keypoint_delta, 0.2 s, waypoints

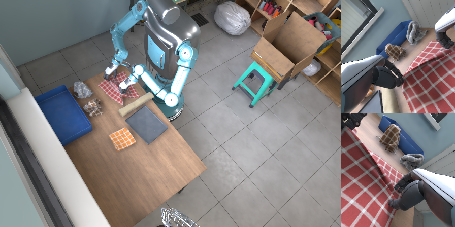R -241 1487 1095, 0 100 0, -81 0 -58, 32, tips 15 23 125, 21 70 126, 4 70 125. L -131 1430 945, -5 100 -4, 81 7 58, 0, tips 16 -47 123, 20 -60 124, 4 -43 121. Base. Camera 1505, 12 87 48, 99 -13 0

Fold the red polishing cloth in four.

R500505501500500498500500497t500500500i500500500m500499500 Lt502478489i500514495m500501499
